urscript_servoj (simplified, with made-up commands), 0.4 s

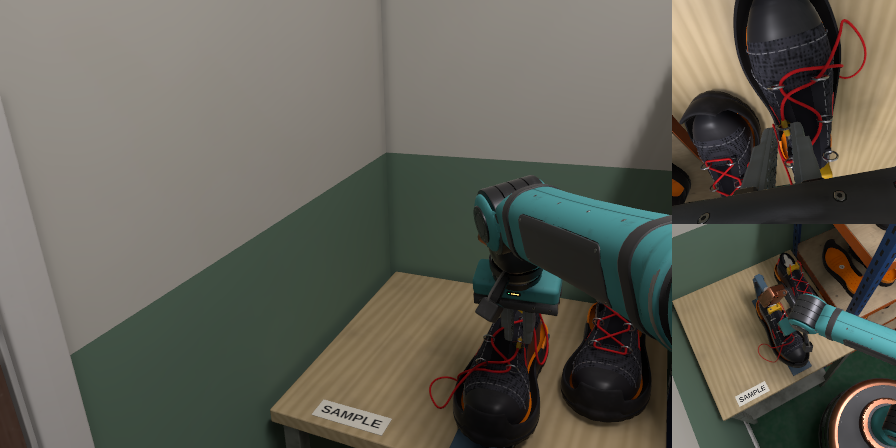R joints -42 -9 111 -11 62 34, 504 346 134, 32 6 -94, -20 98 0, 15. Camera -238 77 615, 73 58 -36, 61 -79 -7
servoj([-0.7297, -0.1589, 1.9361, -0.1941, 1.0802, 0.5939])
rq_move(220)

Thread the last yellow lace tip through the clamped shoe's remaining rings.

servoj([-0.7183, -0.1391, 1.9206, -0.2044, 1.0686, 0.6175])
